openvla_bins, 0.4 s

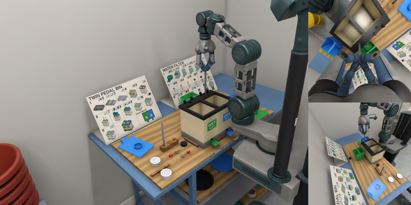R 277 -190 1433, 10 87 48, -61 -33 72, 4, tips 0 -11 157, 12 0 156, 0 12 157, -11 0 157. Base. Camera 926, -10 -87 -48

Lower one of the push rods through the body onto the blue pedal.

133 166 148 128 128 128 0 128 128 128 128 128 128 128 128 128 128 128 128 128 128 128
